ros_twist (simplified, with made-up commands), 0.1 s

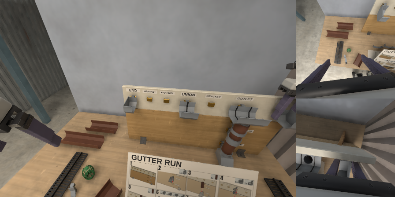R 484 -622 314, 1 0 -100, -25 -97 -1, 40. L 388 280 392, 34 0 -94, 0 -100 0, 128. Base. Camera 158 -9 659, 83 -9 -54, -11 -99 0

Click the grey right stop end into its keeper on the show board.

right_twist: {linear: {x: 0.000, y: 0.000, z: 0.000}, angular: {x: 0.00, y: 0.00, z: 0.00}}
right_gripper: {position: 0.052}
left_twist: {linear: {x: 0.000, y: 0.000, z: 0.000}, angular: {x: 0.00, y: 0.00, z: 0.00}}
left_gripper: {position: 0.128}
cmd_vel: {linear: {x: 0.000, y: 0.000}, angular: {z: 0.00}}
